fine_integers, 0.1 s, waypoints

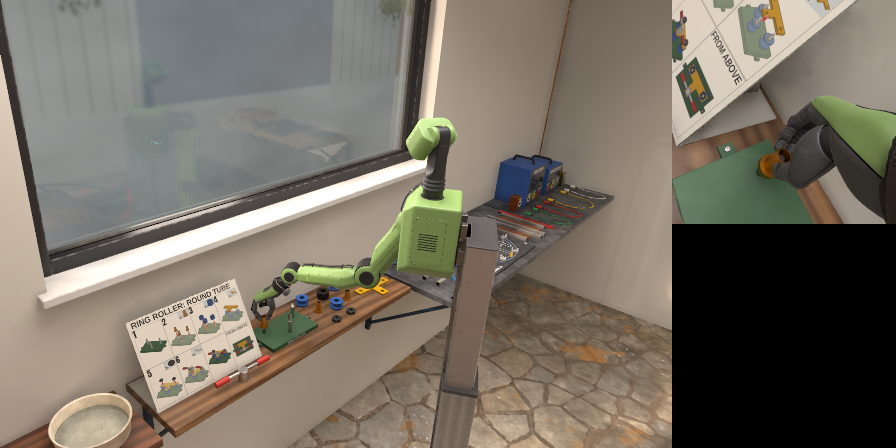R 625 -112 89, -1 0 -100, 99 11 -1, 14, tips 14 33 123, 24 62 125, 7 63 124, -10 43 56. Base. Camera 9 1526 1243, 19 -90 -40, -97 -23 5
62548,-11177,8872,-20933,-23346,140,1378,1438,3340,12348,2379,6183,12451,666,6252,12402,-983,4344,5553,0,0,0

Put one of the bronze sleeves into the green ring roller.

62646,-11192,5790,-21059,-23241,-167,0,1840,5652,11447,2138,4814,11917,525,5036,11816,-981,4351,5554,-2,0,-9
